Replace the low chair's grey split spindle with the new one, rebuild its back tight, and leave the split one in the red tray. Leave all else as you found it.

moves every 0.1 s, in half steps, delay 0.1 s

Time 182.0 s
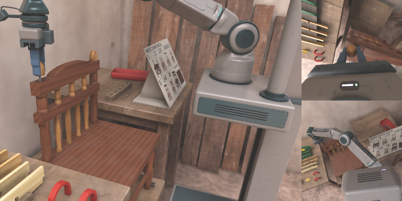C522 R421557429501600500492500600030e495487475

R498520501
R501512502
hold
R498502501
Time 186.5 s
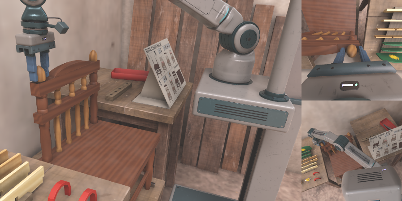C522 R421561429501600499489500401044e500481461

R500500500502382499500
R499500498500380500500
R500500500500380500500
R501500502500382500500
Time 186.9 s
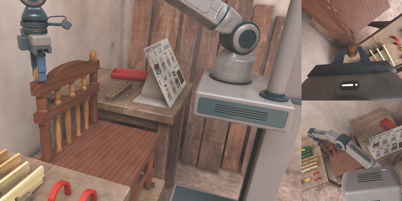C522 R421561429501600500571499429044e499482464

R501500502500380500500
R501500502500380500500
R500500500500382500500
R500500500500382500500
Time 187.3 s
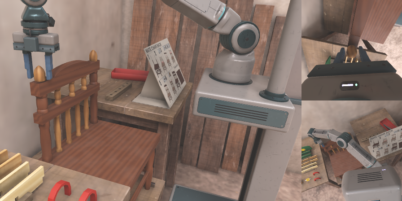C522 R421561429501600500599499511044e497483469

R500498500500380500500
R500498500500380500500
R500500500500380500500
R500502500500380500500
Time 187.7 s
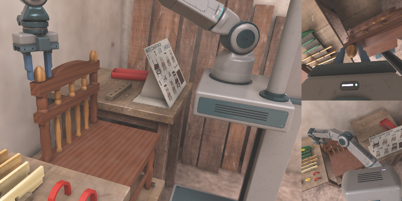C522 R421561429501600500554500584044e496485472

R500500500500390500500
R500500500500432500500
R500500500500474500500
hold
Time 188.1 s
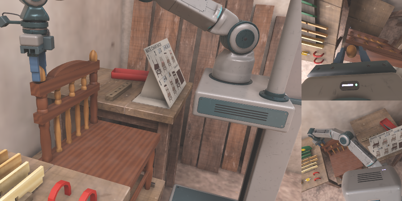C522 R421561429501600500492500600044e495487475

hold
R502500499500552500482
R502500499500600500500e503494493
R502500499500618500500
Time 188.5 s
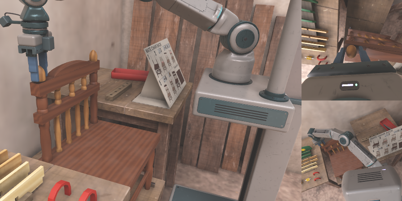C522 R421561429501600500517500599032e495487474

R501500502500620500500
R501500502500620500500
R500500500500620500495
R500500500500620500500
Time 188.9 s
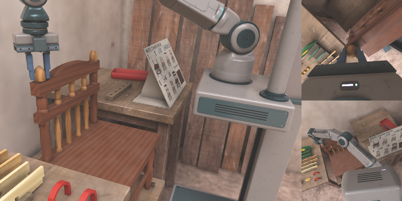C522 R421561429501600500581499558030e496485471

R500500500500620500500
R500500500500620500500
R500500500500620500500
R500500500500618500500
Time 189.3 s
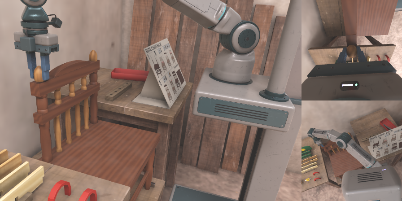C522 R421561429501600500596499472030e498483468

R500500500500618500500
R500500500500620500500
R500500500500620500500
R498500501500620500500
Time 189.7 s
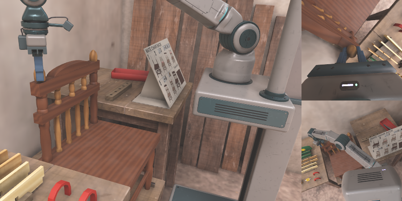C522 R421561429501600499528499404030e499482463

R498500501502620499500
R498500501502620499500
R498500501500618500500
R500500500501618502500
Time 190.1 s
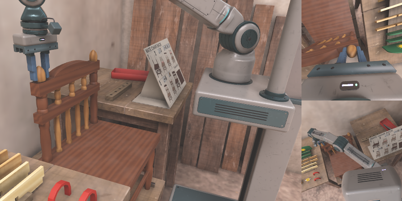C522 R421561429502600499443500418030e501482459

R500500500501620502500
R501500502500620500500
R501500502500620500500
R501500502500620500500
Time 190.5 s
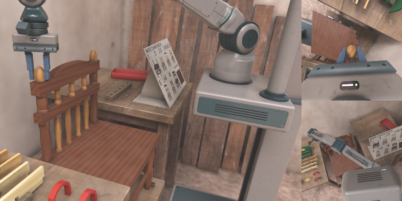C522 R421561429501600500402501482030e503481454

R501500502500620500500
R501500502500620500500
R501500502502602499508
R501500502502520499500
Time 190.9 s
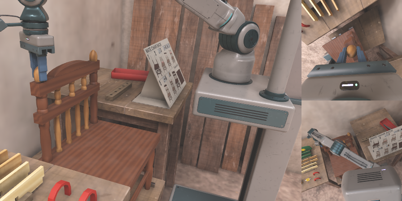C522 R421561429501600499425501566030e504482450

R500500500500432500513
R500500500500388500500
R500500500500380500500
R500498500500380500500
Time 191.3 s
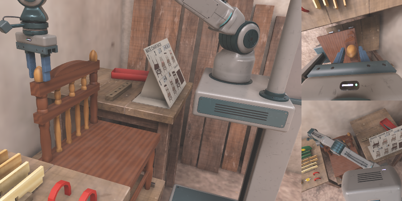C522 R421562429501600500410501544044e503482451

R501498502500380500500
R501500502500380500500
R500500500499380498500
R500500500499382498500
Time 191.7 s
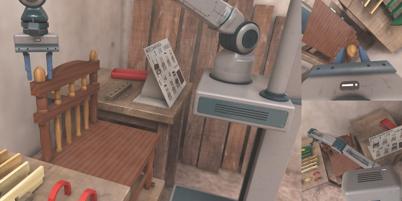C522 R421561429501600500415501447044e502481455

R500500500500382500500
R500500500500380500500
R501500502500380500500
R501500502500382500500e491502527
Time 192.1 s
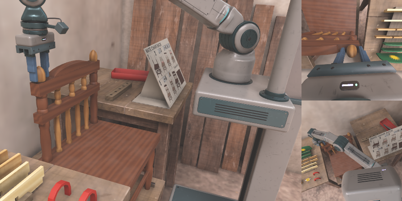C522 R421561429501600500489500401044e501481460

R500498500500382500500
R500498500500380500500
R500500500500380500500
R501500502500380500500
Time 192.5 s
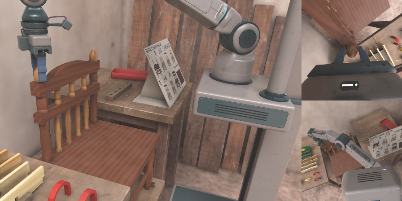C522 R421561429501600500571499429044e499482465

R500500500500380500500
R500500500500382500500
R500500500500382500500
R500500500500380500500
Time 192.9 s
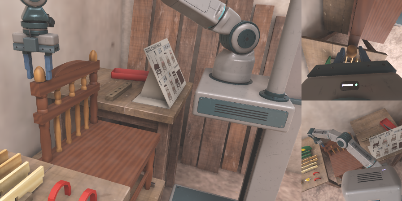C522 R421561429501600500599499511044e497484469

R500500500500380500500
R500500500500382500500
R501500502500382500500
R501500502500380500500
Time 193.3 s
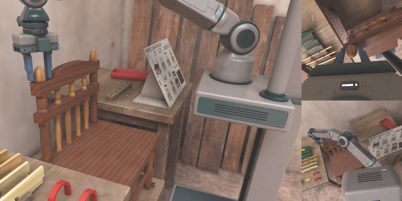C522 R421561429501600500554500584044e496486472

R500500500500388500500
R500500500500430500500
R500500500
R500500500500496500500
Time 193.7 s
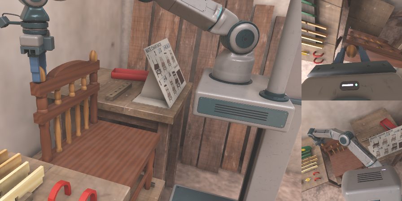C522 R421561429501600500492500600044e495487475

hold
hold
R502498499500550500482
R502498499500600500500
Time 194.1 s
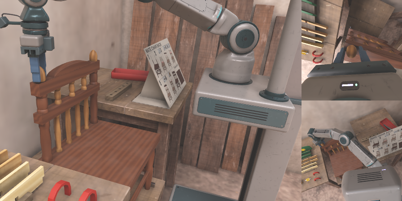C522 R421561429501600500496500600044e494488475

R500500500500618500500e506492491
R501500502500620500500
R500500500500620500500
R500500500500620500500
